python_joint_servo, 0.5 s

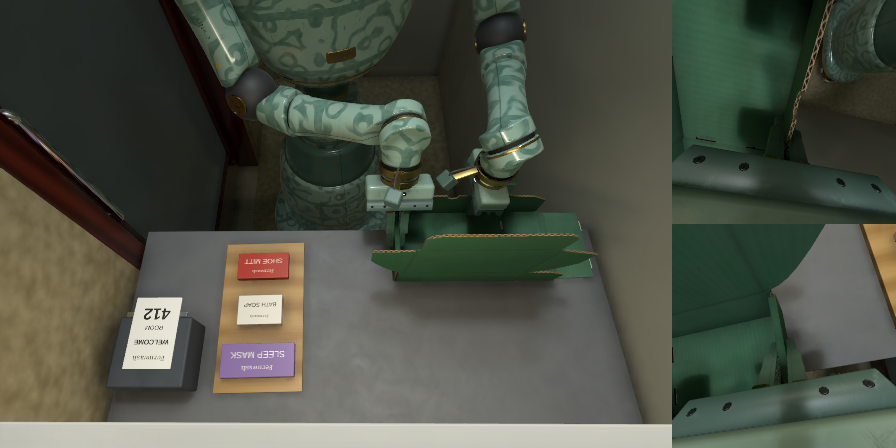R joints 31 -7 -47 82 25 -111 98, 494 -3 901, 49 -14 -86, -28 -96 0, 9. L joints 32 13 -29 86 73 -132 -30, 464 169 874, -1 -1 -100, -96 29 1, 3. Torso joints 416. Base. Camera 761 -179 1597, -42 10 -90, 28 96 -2
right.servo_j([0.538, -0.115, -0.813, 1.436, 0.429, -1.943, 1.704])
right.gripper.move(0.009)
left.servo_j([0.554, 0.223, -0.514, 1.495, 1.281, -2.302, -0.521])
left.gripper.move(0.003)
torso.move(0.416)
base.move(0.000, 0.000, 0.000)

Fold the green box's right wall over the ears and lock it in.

right.servo_j([0.539, -0.099, -0.844, 1.375, 0.412, -1.857, 1.695])
right.gripper.move(0.000)
left.servo_j([0.561, 0.221, -0.513, 1.486, 1.289, -2.310, -0.522])
left.gripper.move(0.000)
torso.move(0.415)
